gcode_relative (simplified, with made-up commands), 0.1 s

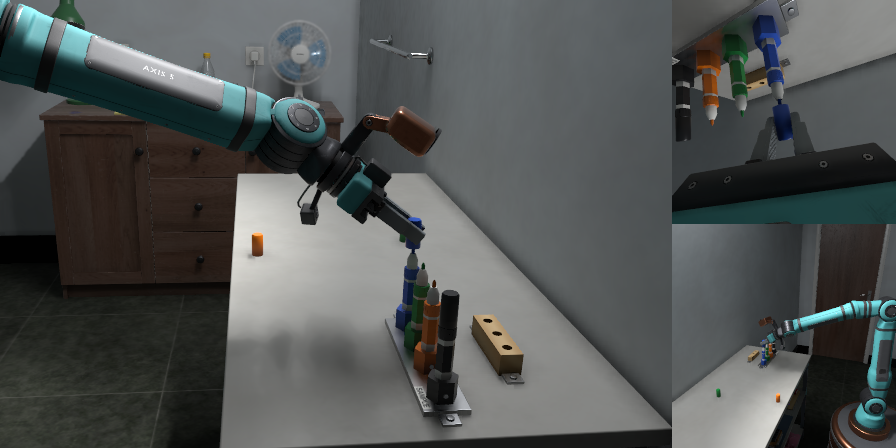R 777 -59 160, 75 -31 -58, 38 92 0, 20. Camera 379 -904 478, 30 90 -32, 95 -30 3

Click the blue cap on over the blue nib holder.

G91 G1 X0.1 Y0.0 Z-5.8 A0.3 B0.5 C0.0 S0.0
